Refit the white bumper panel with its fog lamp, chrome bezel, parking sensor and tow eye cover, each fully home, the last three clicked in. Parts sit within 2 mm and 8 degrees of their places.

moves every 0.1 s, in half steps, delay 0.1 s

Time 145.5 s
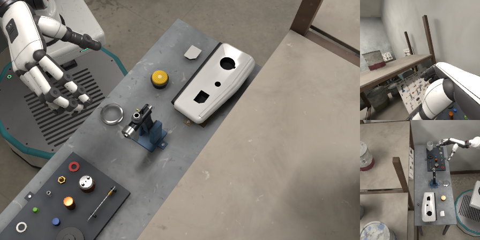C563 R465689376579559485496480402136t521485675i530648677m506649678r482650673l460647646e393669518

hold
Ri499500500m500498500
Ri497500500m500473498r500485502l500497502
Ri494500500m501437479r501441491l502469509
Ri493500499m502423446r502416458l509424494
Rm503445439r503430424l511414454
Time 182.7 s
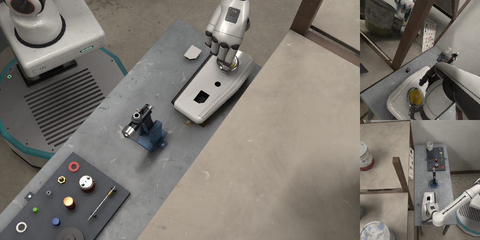C563 R557770445504600497463499407046t522520677i522613678m509562606r486557594l470555584e460686483

Rt500512500i500488500
Rt500501499i500498499
Rt500505499i500494499m500500498r500500498l500501498
Rt500503500i500497500m500499500r499500500l500501500
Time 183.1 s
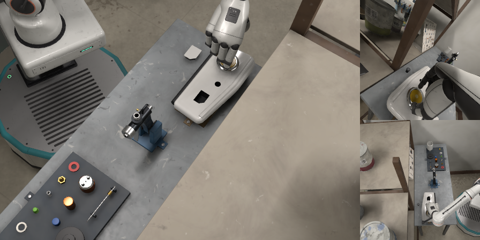C563 R557770445504600497463499407031t522530677i522602678m509562606r486557594l470555584e460686483

Rt500502500i500498500
Rt500505499i500495499m500500498r500500498l500500499
Rt499500500i499500500m500501500r501500500l500499501
Rt500503500i500497500m500501499r500500499l500499500
Rt500499501i499501501m500500502r500500502l501500501
Rt500502500i500498500m500500501r500500501
Rt500499500i500501500
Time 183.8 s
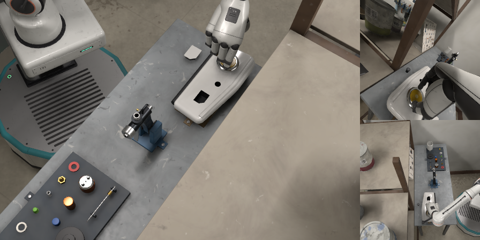C563 R557770445504600497463499407023t521535677i522598678m509562605r486557593l470555584e460686483

hold
R496498502
hold
Ri499500500
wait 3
R497506500
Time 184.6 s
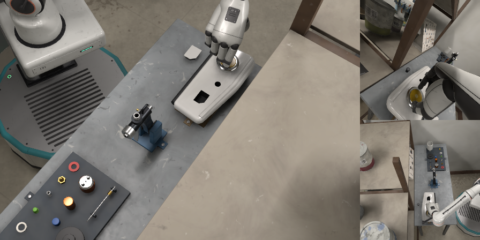C563 R556770445504600497463499407024t521535676i521598678m509562605r486557594l470556584e460686483

R497514500
R497518500
R497518500
R496526502
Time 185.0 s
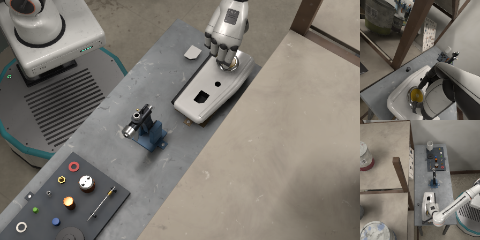C563 R556772445505600497463499407025t521534676i521599678m509562605r486557594l470556584e460686483

R496534502
Rt501504500i501495500m500500499r500500499l500500499
Rt501506499i501493499m500500496r500500496l500500497
Rm500499495l500500496
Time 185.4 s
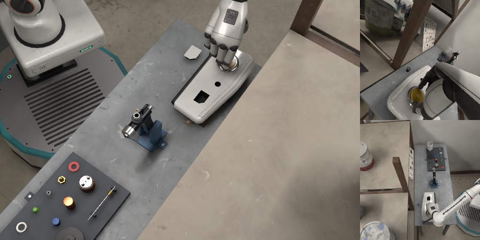C563 R556772445506600496463499407025t521535676i521599678m509562605r486557593l470556584e460686483

Rm500500495r500500496
R497532500m500500495r500501496l501501497
R497534500
R496536502m500501497r499501497l500501497
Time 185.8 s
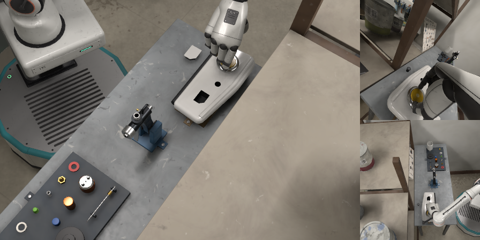C563 R556772445506600496463499407025t520535676i521599678m509562598r486557588l470556579e460686483

hold
hold
R497504500t501505500i501494499r500501500l501500500
R497476494503498503500t501501500i501497500m499500503r500500503l501500502
R499460459499490499500t500497500i500501500l501499506
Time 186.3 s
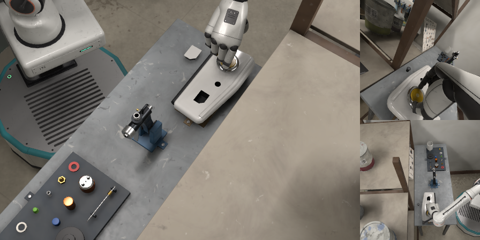C563 R556772445505600497463499407025t521535676i521599678m509563596r486558586l469557577e460687483

R500460422497482494500t500494501i500505501m500497507r500500503
R503482401500480494500m500498506r500500503l500498504
R507502396498478496500i500502500m500499505r500500503l500500502
R508518402498478496500r500500503l500500502
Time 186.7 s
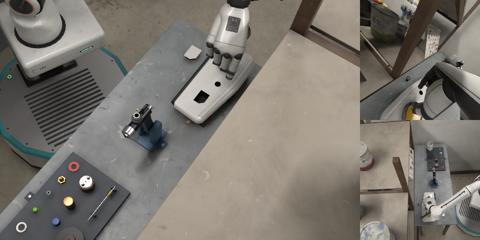C563 R557766431507600497474499404027t521532677i522601678m509560602r486558590l470556583e456683478

R506526416497480494500m500501502r500500503
R504528445497486494500m500501502
R501524472m500501501
R498512490497498497500
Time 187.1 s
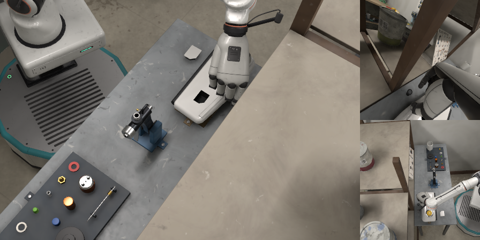C563 R559771413509600497488499401029t521531677i522602678m509561605r486557593l469556585e455683472

R499502499
hold
hold
hold
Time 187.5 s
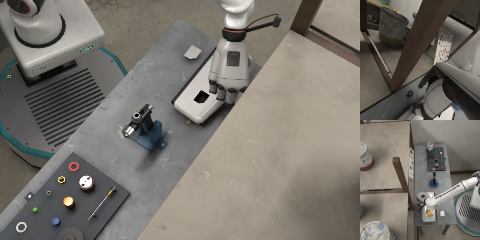C563 R559773412510599496489497401029t521531677i522602678m509561605r486557594l469556585e455683471

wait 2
R507516490t500504500i499495500
R515532481
R515544481t500501500i500499500
R509540487t501505499i501496499m500500499r500500499l501500499
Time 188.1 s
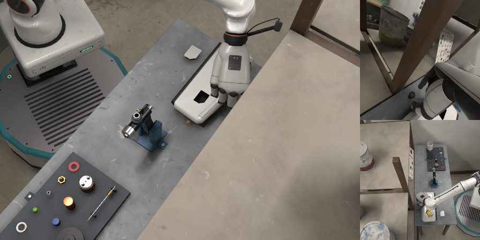C563 R561777410510599496489497401025t521534677i521599678m509561605r486557594l469556585e458686470

R505532494t500500499i500499500m500500501r500499500l501500500
R501520499t500504499i500496499m500500499r500500499l501500499
R499508499t500506499i500493499m500500496r500501496l500500496
Rt501509499i501491498m500499495r500500496l501500496
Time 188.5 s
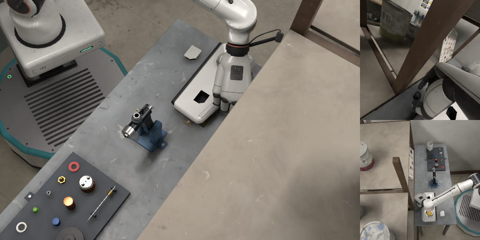C563 R563785408510599496489498401022t521536676i522597678m509561605r486557593l470556585e461689469

R497498500i501493499m500500495r500500496l501501496
Rt499494501i499505501m500500503r500500503l500500503
Rm500500503r500500503l500500503
Rl500499503
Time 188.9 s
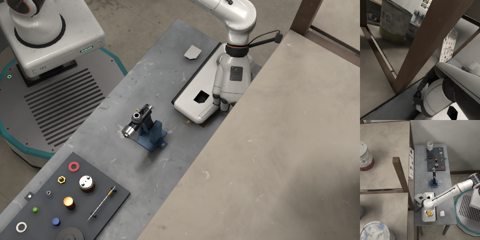C563 R563785408510599496489497401011t522543675i523590677m509561600r486557589l470556581e461690469

Rm499501503r500500502l500499502
hold
Rt501504500i500499500
Rt501505500i500496500
hold
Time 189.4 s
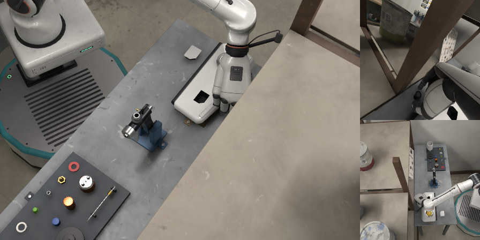C563 R563785408510599496489497401021t521537676i522597678m509561605r486557594l469555585e461689469

Rt500504500i500496500
Ri500496500
Rt500503500i500496500
Rt500503500i500496500
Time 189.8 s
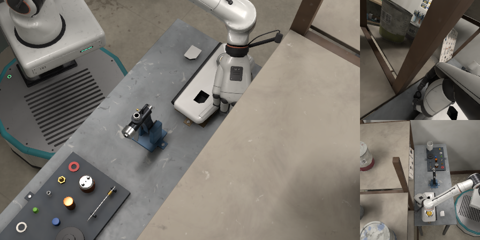C563 R563785408510599496489497401013t522542676i522593678m509561605r486557594l469555585e461689469

Ri500496500
Rt499503500i500495500
Rt500503500i501495500
Rt500499500i500499500
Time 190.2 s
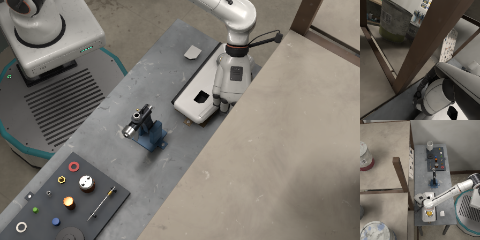C563 R563785408510599496489497401009t522545676i522588678m509562605r486557594l469555585e461689469

Rt500503499i500496499m500500499r500500499l501501498
Rt501507498i500493498m500499495r500500496l501501496
hold
Rt501508498i501493498m500500495r500500496l501501496
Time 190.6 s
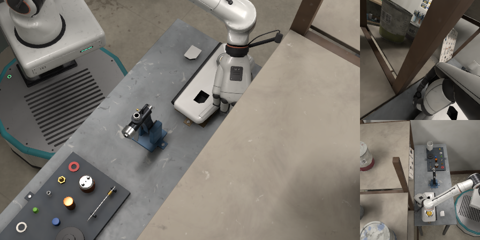C563 R563785408510599496489497401007t521545676i522586678m509562604r486557592l470556583e461689469

Rm500500495r500500496l501501496
Rr500500496
Rm500500496r499501496l500501497
Rm500500496r499501496l500501497
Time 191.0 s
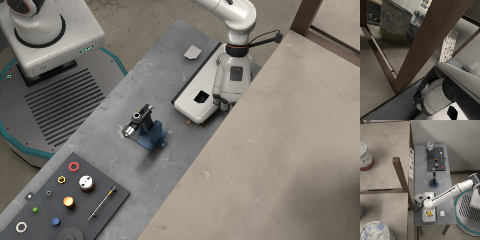C563 R563785408510599496489497401007t522546676i522586678m509562598r486557587l470557578e461690469

R497494500
R497478500m500500496r500501496l500501497
R494456500m500501496l500501497
R483428504500502500500
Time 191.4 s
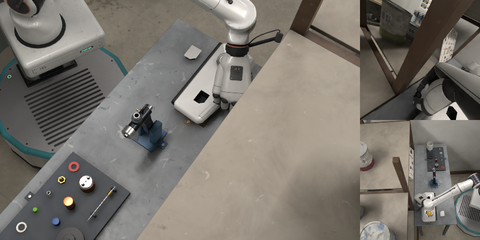C563 R563784408510599496489497401007t522546676i522586678m509562593r486558583l469558575e461689469

R471416511m500501497r500502498
R457424539
R448446564
R451478569
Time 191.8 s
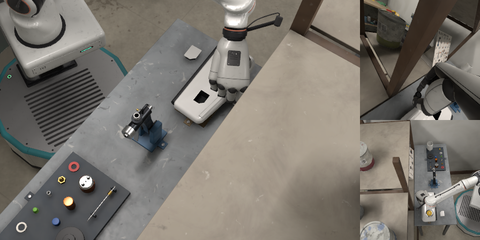C563 R558768411510599496488497401007t522546676i522586678m509563589r486560580l469559573e453681472

R459508555
R475520534501498501500
R488516516
hold
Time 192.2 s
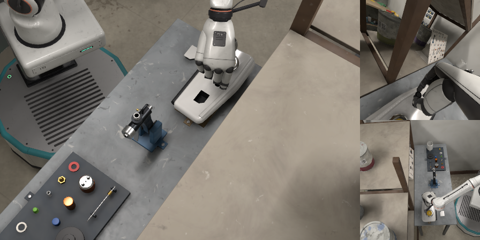C563 R550767423511599496489497401007t522546676i522586678m509563589r486560580l469559573e444675477

R496502502
hold
hold
hold
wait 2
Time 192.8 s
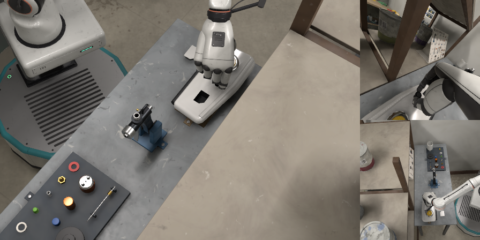C563 R549768424510599496489498401007t522546676i522586678m509563589r486560580l469559573e444675477

R492506509
R488514516
R489516512
R494516503
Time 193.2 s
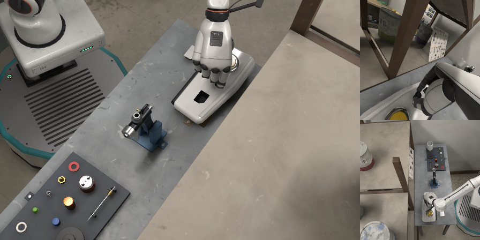C563 R548770426510599496489497401007t522546676i522586678m509563589r486560580l469559573e444675478

R497516500
R497514500
R497508500
hold
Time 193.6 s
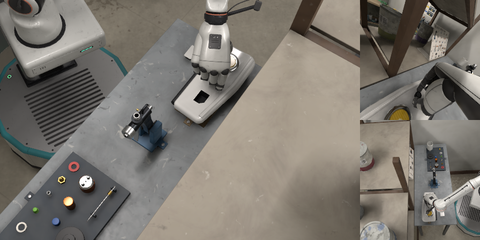C563 R548774426510599496489498401007t522546676i522586678m509563589r486560580l469559573e445675478

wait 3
Rt501504499i500497499
Rt500501500i500499500
Rt500499500i500501500
Rt500498500i500501500
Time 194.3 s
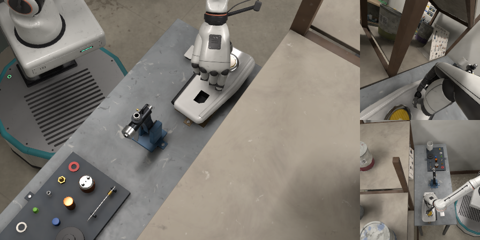C563 R548774426510599496489498401008t522546676i522587678m509563589r486560580l469559573e445675478

Rt500497500i500502500
Rt500496500i500502500
hold
Rt500497500
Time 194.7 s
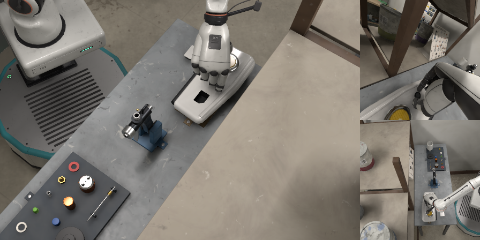C563 R548774426510599496489498401011t521544676i522589678m509563589r486560580l469559573e445675478

Rt500497500
hold
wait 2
R497494500
R497484500t501500501
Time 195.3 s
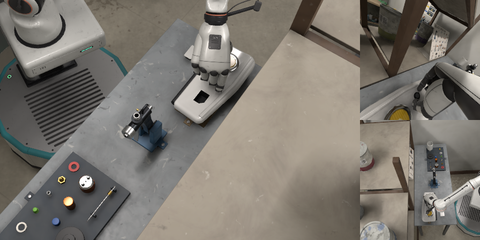C563 R548774426510599496489498401015t521540676i522590678m509563589r486560580l469559573e445675478

R500482500t500501501i499502500m500500503r500499502l500499502
Rm500499506r500499505l501496504
R497498500m500499511r500498505l501497507
Rm500501507r500498509l501499504
